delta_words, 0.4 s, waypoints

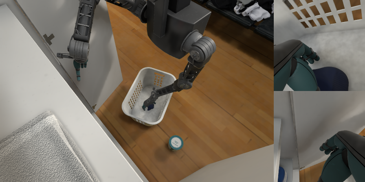R -344 702 528, -23 92 -31, -20 27 94, 96, tips 15 -12 123, 21 106 124, 4 106 125, -13 107 122. L 56 1471 675, 23 97 0, 94 -22 27, 96, tips 15 11 123, 21 -103 125, 4 -106 125, -12 -106 122. Camera 1524, -4 87 50, 100 5 0

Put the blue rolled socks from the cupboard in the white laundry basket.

R right 0 L up 61 near 1 ccw 2 tipleft 1t500501500i500497499m500499500r500499500
